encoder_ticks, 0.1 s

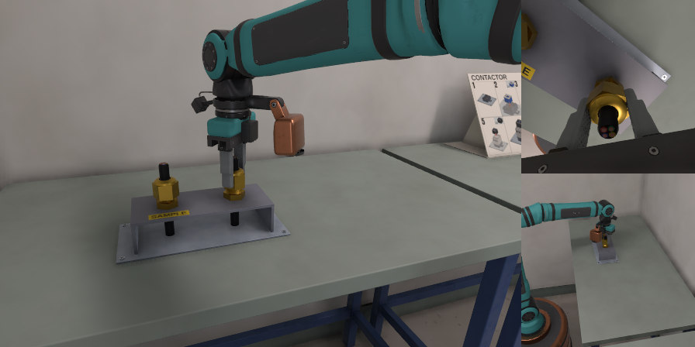R joints -31 -2 101 0 81 149, 553 298 109, 0 0 -100, 88 -47 0, 40. Camera -74 308 350, 93 -9 -35, -10 -100 1
1693,2025,3198,2048,2968,3744,40

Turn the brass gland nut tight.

1691,2024,3198,2046,2964,3746,54
